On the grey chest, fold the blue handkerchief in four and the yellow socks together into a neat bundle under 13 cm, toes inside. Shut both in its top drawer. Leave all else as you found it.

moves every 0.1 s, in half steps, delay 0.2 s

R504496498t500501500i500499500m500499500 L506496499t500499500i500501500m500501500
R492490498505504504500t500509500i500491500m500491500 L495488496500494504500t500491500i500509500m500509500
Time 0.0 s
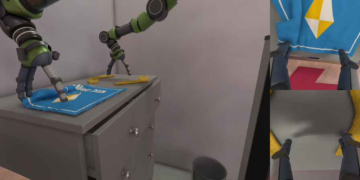C514 R470528477500600500404500529126t500425646i512574647m488574647e529442451 L429528348500600500596500470126t500575645i512426647m488426647e491439335

R472478499512510510500t500512500i500488500m500488500 L477478492499486512500t500488500i500512500m500512500
R448462496523520517500t500511500i500489500m500489500 L454462481498472522500t500489500i500511500m500511500
R426444492534528525500t500510499i500490499m500490499 L431444473495460530500t500489500i500511500m500511500
R415430484539538531500t500511500i500489500m500489500 L418430464496450536500t500489500i500511500m500511500
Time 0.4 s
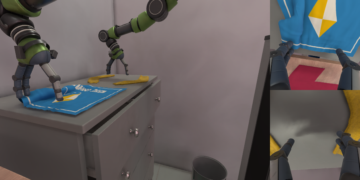C514 R467526477497600504405496532112t500435646i512564647m488564647e529443450 L426526347496600500597503475113t500566646i512436647m488436647e491440334

R413420473539544536500t500511500i500489500m500489500 L412420458498444539500t500489500i500511500m500511500
R426416462535548540500t500512500i500488500m500488500 L418416453499438541500t500489500i500511500m500511500
R444416450531550542500t500511500i500489500m500489500 L430414449500436538500t500489500i500511500m500511500
R467418438527554542500t500511500i500489500m500489500 L447416447503434535500t500489500i500511500m500511500
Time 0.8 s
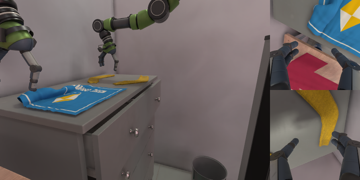C514 R453515475484595528417471549088t500447646i512552647m488552647e530446444 L412515342477597494597523503088t500553646i512448647m488448647e492442331

R488422427520556542500t500511500i500488500m500488500 L461418444506434533500t500489500i500511500m500511500
R512430417514556540500t500512500i500488500m500488500 L478428441507434530500t500489500i500512500m500512500
R535440412509556538500t500512500i500488500m500488500 L494440442509434525500t500488500i500512500m500512500
R558454404504556537500t500505500i500497500m500497500 L512454446511436521500t500488500i500512500m500512500
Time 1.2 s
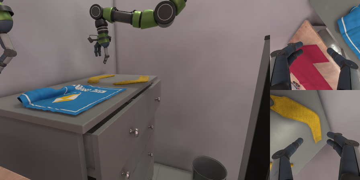C514 R446501465474583548445446564061t500460646i512538647m488538647e536453435 L402501332462591483582541539063t500540646i512461647m488461647e494445326

R578468400497554533500t500510498i500492499m500492499 L527464449511440517500t500490498i500507499m500507499
R591478398492552532500t500504500i500495500m500495500 L543474452514440513500t500496500i500504500m500504500
R597482397488552529500t500510497i500492498m500492498 L554480453515440510500t500491498i500507499m500507499
R596488395484554529500t500521493i500483495m500483495 L568488457518440509500t500484495i500513497m500513497
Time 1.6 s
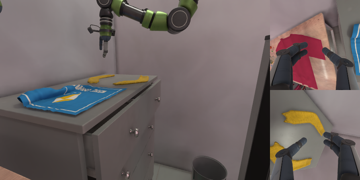C514 R456493449474577558480437575042t500471645i512530647m488530647e548463426 L403493323460588474557546568038t500527645i512473647m488473647e500451321

R595492393478556527500t500505499i500495499m500495499 L581492461519440506500t500501500i500501500m500501500
R587496391473556526500t500494503i500503502m500503502 L595496466522438502500i500496501m500496501
R578498391467556524500t500487504 L605496472523438501500
R563498392461556521500 L617498477526436498500
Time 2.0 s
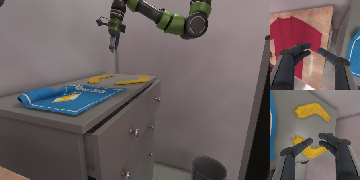C514 R472491431479579558516444581017t500484642i512518644m488518644e564470421 L415492315466589470527540587023t500520643i512479645m488479645e510459318

R550498394456554519500i500503500m500503500 L628498485528436497500
R541498397454552515500 L635498494528438494500
R535498400453550514500 L639498501530442493500
R534498405453546509500 L641498509530446489500
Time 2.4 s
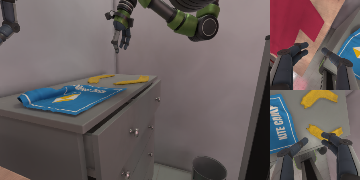C514 R482491412485588545548466581036t500473645i512525647m488525647e574473419 L434492311477594473493526596036t500527645i512474647m488474647e525468315

R532498411453542505500 L643498517529450487500
R530498416453538500500 L639498524528454485500
R529498419454534499500 L637498527528458485500
R526498430459530499500 L622498526526462484500
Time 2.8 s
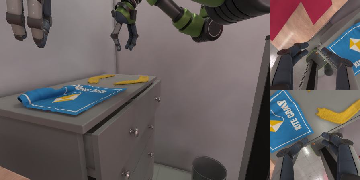C514 R487491395490597523569490571037t500473645i512526646m488526646e579474418 L458491313489598485464510593036t500527645i512474647m488474647e544474315

R521498441466524500500 L602498521520470487500
R516498462477516499500 L568498514513480491500
R509500479 L538498507
hold
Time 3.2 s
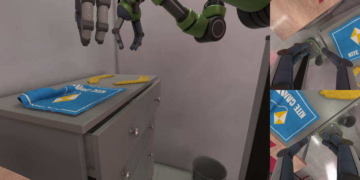C514 R491491383493600502581504559037t500473645i512526646m488526646e582474418 L478491317499600498446501584036t500527645i512474647m488474647e562475318

hold
hold
R503498501
hold
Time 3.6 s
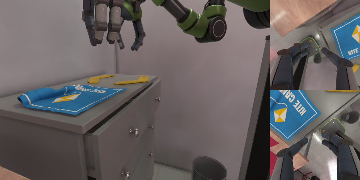C514 R492492381494600499582506557037t500473645i512526646m488526646e583475419 L480491318500600500443500582036t500527645i512474647m488474647e565475318

hold
R505498502 L505498502
R505498502
hold
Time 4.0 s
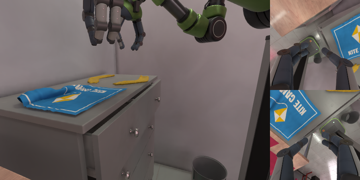C514 R492491381493600499582506557037t500473645i512526646m488526646e583475419 L481491318500600500443500582036t500527645i512474647m488474647e565475318

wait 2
R503506501e500508500 L504508500e500508500
R503522501e500524500 L504522500e500524500
R503542501e501540502 L503542501e503540501
R503558501e504550503 L503556501e504550500
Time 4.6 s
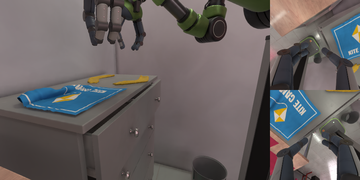C514 R492492381493600499582506557037t500473645i512526646m488526646e583475419 L481492318500600500443500582036t500527645i512474647m488474647e566476318

R503562501e505554502 L501562502e505552502
R503558501e503554501 L503558501e503552501
R503554501e500552500 L503554501e500552500
R503550501e500552500 L503550501e500552500
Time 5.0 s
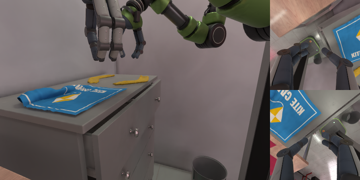C514 R492500381493600499582506557037t500473645i512526646m488526646e584482419 L481500318500600500443500582036t500527645i512474647m488474647e567483318

R503548501e500552500 L503548501e500552500
R503546501e497552499 L503544501e497552499
R503536501e495552498 L503536501e493552499
R503522501e495536498 Le493536499
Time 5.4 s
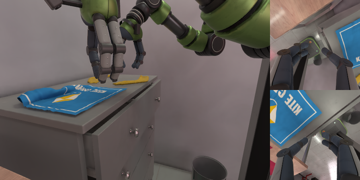C514 R492509381493600499582506557037t500473645i512526646m488526646e584491419 L481509318500600500443500582036t500527645i512474647m488474647e567492319

hold
hold
L503500501500498500500
hold
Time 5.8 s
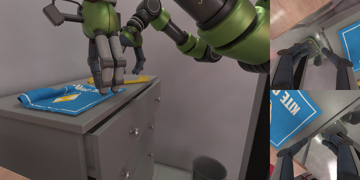C514 R492514381493600499582506557037t500473645i512526646m488526646e583497419 L481514318500600500443500582036t500527645i512474647m488474647e566498318

hold
hold
B502502495
B509508481
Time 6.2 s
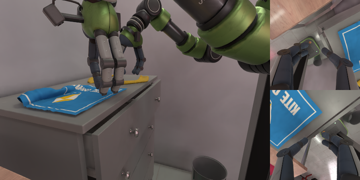C514 R492514381493600499582506557037t500473645i512526646m488526646e583497419 L481514318500600500443500582036t500527645i512474647m488474647e566498318

B517516463
B523521449
B525523445
B523521452
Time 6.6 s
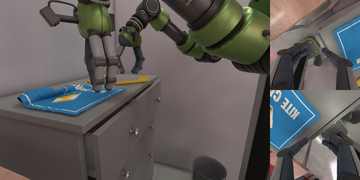C514 R490514386493600499585506552037t500473645i512526646m488526646e582497417 L475513323500600500447500585036t500527645i512474647m488474647e559498318

B516515466
B507506485
hold
hold
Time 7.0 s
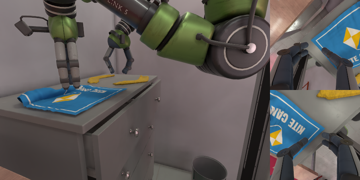C514 R480515395494600500591505540037t500473645i512526646m488526646e578497414 L456515335501600500460501592036t500527645i512474647m488474647e541498319

hold
hold
hold
hold
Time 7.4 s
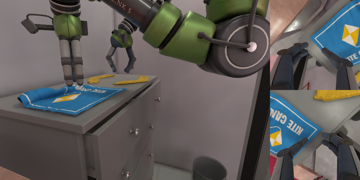C514 R483514396493600500592506540037t500473645i512526646m488526646e578497414 L459513336500600500460500592036t500527645i512474647m488474647e541498319

hold
hold
hold
hold
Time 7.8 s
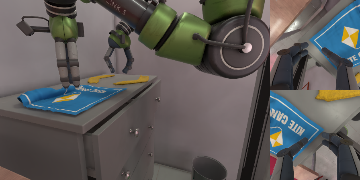C514 R480514396494600500592506540037t500473645i512526646m488526646e578497414 L457514336501600500460501592036t500527645i512474647m488474647e541498319

hold
hold
R501518502499500498500 L500518500
R503540505500500496500 L501540502
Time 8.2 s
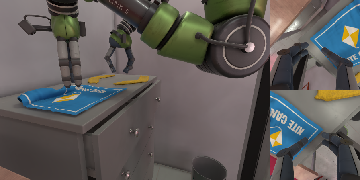C514 R481514396493600500592506540037t500473645i512526646m488526646e578497414 L458514336500600500460500592036t500527645i512474647m488474647e541498319

R504564507500500491500 L502564504
R503576510500500491500 L500576504
R502574508498500492500 L502574504
R501562506 L501562502501500502500
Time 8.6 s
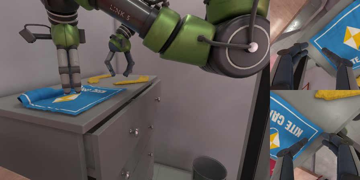C514 R481520396496600500592504540037t500473645i512526646m488526646e579498414 L457520336500600500460500592036t500527645i512474647m488474647e543498319

R501544502 L501546502
R503530501500500500500 L503530501
R503516501 L503516501
hold
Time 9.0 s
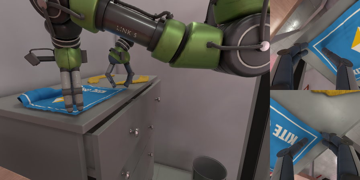C514 R481531397500600499592500540037t500473645i512526646m488526646e580498415 L457531337500600500460500592036t500527645i512474647m488474647e547498319

hold
hold
hold
hold
R502500499
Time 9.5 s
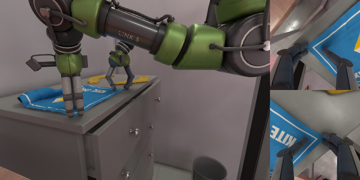C514 R481533397500600500592500540037t500473645i512526646m488526646e581498415 L457533337500600500460500592036t500527645i512474647m488474647e548498319

hold
hold
hold
R502502499 L503502501
R502506499 L503506501
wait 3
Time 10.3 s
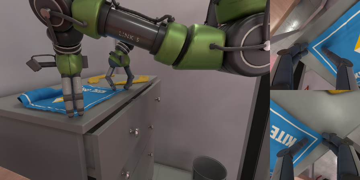C514 R481533397500600500592500540037t500473645i512526646m488526646e581498415 L457533337500600500460500592036t500527645i512474647m488474647e548498319

R500506500t500504500i500496500m500496500 Lt500496500i500505500m500505500
L501504502
R499506498 L500504504t500496500
R497506499t500504500i500496500m500496500 Lt500496500i500505500m500505500
R496504497i500496500m500496500 L498504505t500496500i500505500m500505500
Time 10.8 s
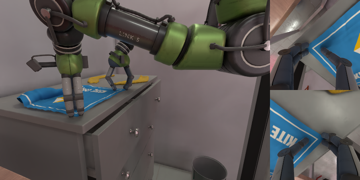C514 R481533397500600500592500540032t500475645i512524646m488524646e580498415 L457533337500600500460500592030t500524645i512477647m488476647e548498319

Rt500504501 L498504505t500496500i500505500m500505500
R497504499t500504501i500496501m500496501 L498504505t500496500i500505500m500505500
R497504499t500504500i500496500m500496500 L498504505t500496500i500505500m500505500
R497506499t500505500i500496500m500496500 Lt500496500i500505500m500505500
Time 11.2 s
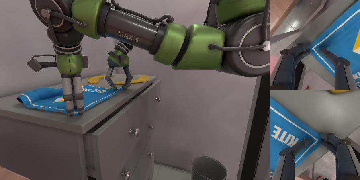C514 R480533397499600500592501540025t500479645i512521646m488521646e580498415 L457533338500600500460500592022t500520645i512481647m488481647e547498319

R497506499t500505500i500495500m500495500 L500504504t500496500i500505500m500505500
R497506499m500495500 L500504504t500496500i500505500m500505500
R499506498t500505500i500496500m500495500 L500504504t500496500i500505500m500505500
R499506498t500505500i500495500m500495500 L500504504t500496500i500505500m500505500
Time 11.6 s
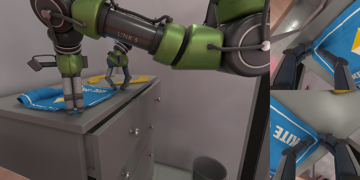C514 R479533397499600499592501540016t500484645i512517646m488516647e579498414 L456533338500600500460500592014t500516645i512486647m488486647e547498319

R499506498t500505500i500495500m500495500 L500504504t500495500i500505500m500505500
Rt500505500i500495500m500495500 L500504504i500505500m500505500
R500506500t500505500i500495500m500495500 L499504503t500495500i500505500m500505500
R500506500t500505500i500495500m500495500 L499504503t500495500i500505500m500505500
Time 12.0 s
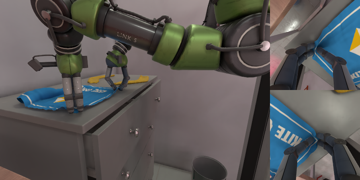C514 R478533396499600499592501540006t500488645i512512647m488511647e578497414 L456533339500600500460500592005t500512645i512491647m488491647e547498319

R500506500t500499500i500495500m500495500 Lt500495500i500505500m500505500
Ri500495500m500494500 Lt500499500i500506500m500506500
Ri500494500m500494500 Lt500497499i500503499m500503499
Ri500494500m500494500 Lt500493497i500506497m500506497
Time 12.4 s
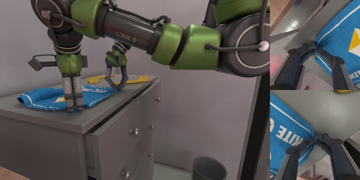C514 R478533396499600499592501540000t500491645i512507647m488506647e577497414 L456533340500600500460500592000t500510646i512494648m488494648e546498319

Rt500501499i500499499m500498499 Lt500489495i500508496m500508496
Rt500506498i500497498m500496498 L501506502t500488495i500509496m500509496
Rt500509497i500495497m500494497 Li500510496
Rt500510497i500493497m500493497
hold
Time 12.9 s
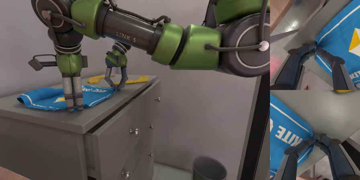C514 R478533396499600499592501540000t500489645i512504646m488502647e577497414 L455533340500600500460500592000t500510646i512494647m488495647e546498319

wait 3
R502494499 L501494502
R499480498 L502480504
R498456496502500499500 L501456506
R499432494503500501500 L503432505504500500500
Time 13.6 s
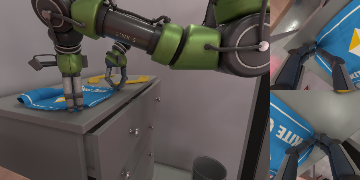C514 R478533396500600499592501540000t500491645i512504647m488503647e577497414 L455533340500600500460500592000t500510646i512494648m488495647e546498319

R503408494505500504500 L508410502510500502500
R506392494508500507500 L511392499515498503500
R509378495511498508500 L512378496520498503500
R512370496512498510500 L512370493522498504500
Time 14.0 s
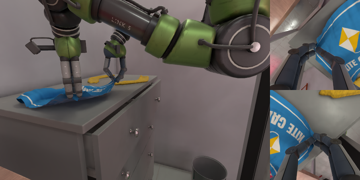C514 R477521395498600501592501540000t500491645i512504647m488503647e574497414 L456521341499600503460497592000t500510646i512494648m488495647e544498319

R516368496515498510500 L516368492527498504500
R520366494518498513500 L522368491531498504500
R527368488522498516500 L532368488541498505500
R536370483525498518500 L541372483549500508500
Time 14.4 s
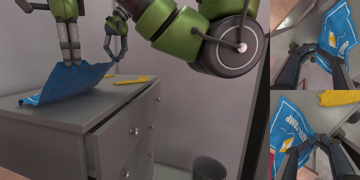C514 R479500394492599509591504541000t500491645i512504647m488503647e569496412 L457500340496598517459483590000t500510646i512494648m488495647e538498319

R543372479527500522500 L549374481557500509500
R548376479528500524500 L551378482561502508500
R543394482524500519500 L544396486557502501500
R531422486515500512500 L533422489548504493500
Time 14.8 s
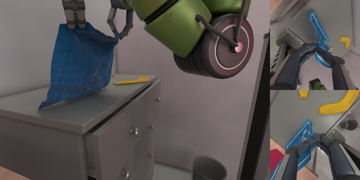C514 R484478392481595523590508542000t500491645i512504647m488503647e562493406 L464478338492589544460456581000t500510646i512494648m488495647e532498318

R512468496499500498500 L512468496532510474500
R494508506486500487500 L491510505517514459500
R476536515475500479500 L474538511500516457500
R463548520474500477500 L463548520485514467500
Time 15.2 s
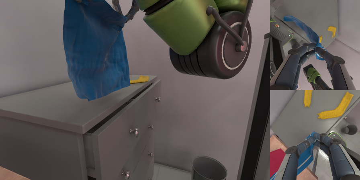C514 R488466390476593529590510543000t500491645i512504647m488503647e557491400 L468466337499576566459440568000t500510646i512494648m488495647e530498315

R451546523476500481500 L451542523471506488500
R443538525481500485500 L444534527459500508500
R438530528485500488500 L441526529451496526500
R434524528486500491500 L438522533446494535500
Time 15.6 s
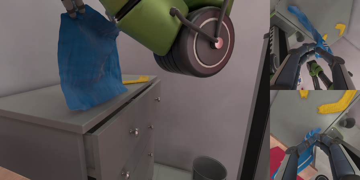C514 R481474393488598516591505542000t500491645i512504647m488503647e554490405 L461474340516580558454454576000t500510646i512494648m488495647e522497313

R430526530489500492500 L435520532445494538500
R428528531489500492500 L434524533448494534500
R426536532490500494500 L429532533453496523500
R425544533490500494500 L426544535460496510500
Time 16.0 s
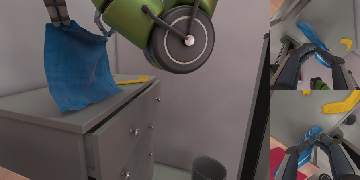C514 R470479397494599508591502542000t500491645i512504647m488503647e547488409 L450479344499595531459471587000t500510646i512494648m488495647e515496316

R422554532490500494500 L421554535467498497500
R420562533491502496500 L420562533472500490500
R426568530494500497500 L424566531480500488500
R432572529495500498500 L432570529486500491500
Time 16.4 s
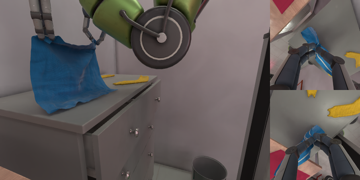C514 R456487402499600503591500542000t500491645i512504647m488503647e541484412 L436487349495599508459490591000t500510646i512493648m488495647e509494322

R439574526 L439574526493500495500
R446572522 L447572524
R457564518 L457564518
R469550514 L469550514
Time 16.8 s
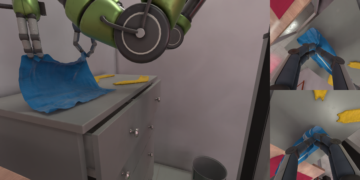C514 R444499407501600500591499542000t500491645i512504647m488503647e537482415 L424499354501600500459500591000t500510646i512493648m488495647e503491325

R482530509 L482530509
hold
hold
R503498501 L503498501
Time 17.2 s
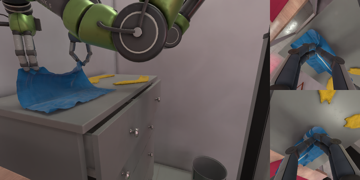C514 R438507409501600500591500542000t500491645i512504647m488503647e536481416 L419507356501600500459500591000t500510646i512493648m488495647e502491326

hold
hold
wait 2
L501496502
hold
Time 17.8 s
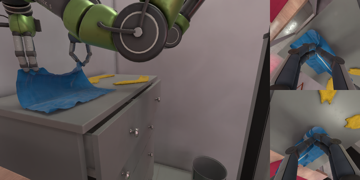C514 R438508409500600500591500542000t500491645i512504647m488503647e536481416 L418508356500600500459500591000t500510646i512493648m488495647e502491326

hold
hold
R517502493500504500500 L515500494498502501500
R533504485500506500500 L527504486498506501500
R554510474500510500500 L545510474500510500500
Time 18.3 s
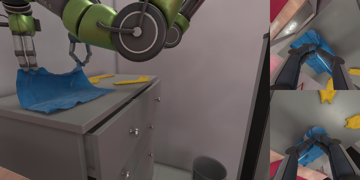C514 R438508409500600500591500542000t500491645i512504647m488503647e536481416 L418507356500600500459500591000t500510646i512493648m488495647e501491326

R570514465499512503500 L558516465500512500500
R580524462495512507500 L565522461500512500500
R581532461490510512500 L567532460500510500500
R579542465484506517500 L564540464
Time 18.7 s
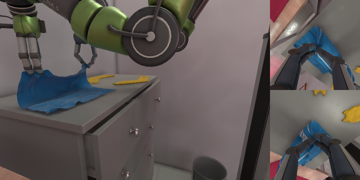C514 R447509404499600500593501536000t500491645i512504647m488503647e542485414 L425509352500600500464500593000t500510646i512493648m488495647e507493324

R577548466482504521500 L563548465
R573552466482500521500 L557552467
R567552469483500518500 L554552469
R558550474 L547550473
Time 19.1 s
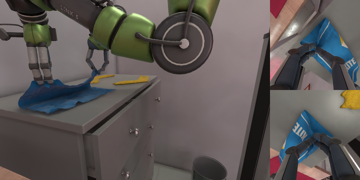C514 R459517398489599491594513532000t500491645i512504647m488503647e560493414 L436517345500600500467500594000t500510646i512493648m488495647e518496321

R547550477496500505500 L540548477
R532546483509500491500 L527544483
R519544488517500477500 L517542489
R507534492524500472500 L509536495
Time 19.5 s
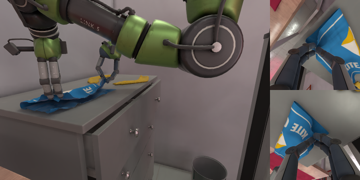C514 R468525393483598486593521532000t500491645i512504647m488503647e576497415 L443525341500600500467500594000t500510646i512493648m488495647e529498320

R501524497522500473500 L504528498
R499514498516500483500
L503506501
R504500500
